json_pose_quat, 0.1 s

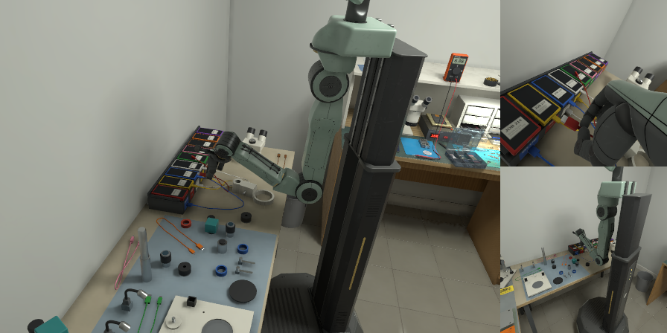R 450 -172 910, 25 -2 -97, -8 -100 0, 0, tips 22 45 129, 25 62 131, 9 54 76, -13 52 68. Base. Camera 456 1127 1745, -11 -85 -52, -99 9 6
{"arm": {"position": [0.450, -0.172, 0.910], "rotation": [0.004, 0.991, -0.041, 0.127], "gripper": 0.000, "thumb": [0.022, 0.045, 0.129], "index": [0.025, 0.062, 0.131], "middle": [0.009, 0.054, 0.076], "ring": [-0.013, 0.052, 0.068]}, "base": [0.000, 0.000, 0.000]}

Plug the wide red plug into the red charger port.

{"arm": {"position": [0.460, -0.147, 0.876], "rotation": [0.010, 0.988, -0.115, 0.099], "thumb": [0.023, 0.052, 0.126], "index": [0.026, 0.055, 0.127], "middle": [0.009, 0.054, 0.077]}}
